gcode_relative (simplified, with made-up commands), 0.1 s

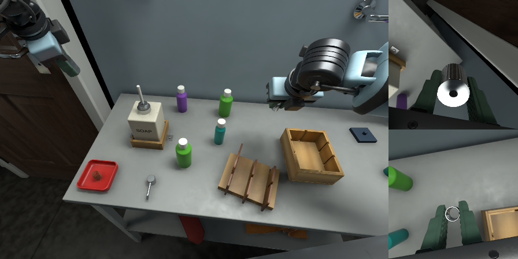R 564 -304 149, 47 -10 -88, -18 -98 1, 17. L 680 250 249, 39 -1 -92, 86 37 36, 34. Base. Head -8 50. Camera 192 -11 522, 64 -9 -77, -14 -99 0

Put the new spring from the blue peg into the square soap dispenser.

T1 G91 G1 X3.0 Y23.1 Z5.7 A-0.3 B0.1 C2.0 S9.3
T2 G91 G1 X0.0 Y0.0 Z0.0 A0.0 B0.0 C0.0 S0.5
